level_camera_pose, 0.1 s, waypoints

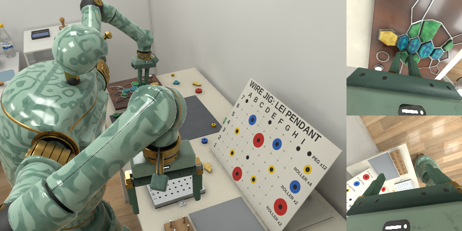R -40 498 445, 0 100 1, -97 1 -23, 110. L -190 778 1460, -13 99 -8, -87 -16 -46, 21. Base. Camera 812, -3 56 83, 100 5 0
R490625361500600501403501477110 L452694615487599492413484454021 B500500500

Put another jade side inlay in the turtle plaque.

R490625361500600500403500477110 L452695615487599492413485452012
